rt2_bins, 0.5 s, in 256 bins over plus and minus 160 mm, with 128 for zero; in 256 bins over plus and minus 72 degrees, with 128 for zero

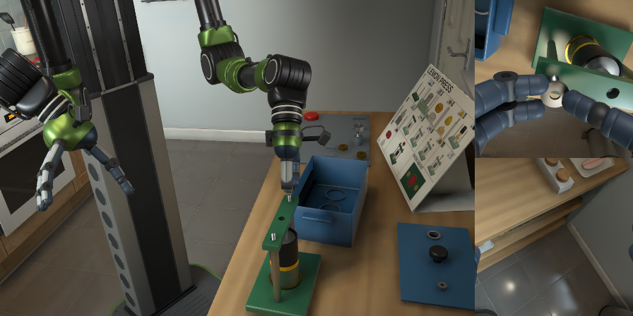R 455 -356 333, 67 -24 -71, 1 -95 32, 126, tips 0 -75 146, 12 74 147, -12 74 147. L 586 3 209, 2 -2 -100, 59 -80 3, 11, tips 0 15 129, 12 -13 131, -12 -14 131. Base. Camera 1102 -579 707, -67 58 -47, 69 72 -9

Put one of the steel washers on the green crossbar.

0 128 128 128 128 128 128 0 128 128 128 128 128 128 128 128 128 128 128 112 128 127 128 255 128 127 128 128 128 128 128 128 128 128 128 128
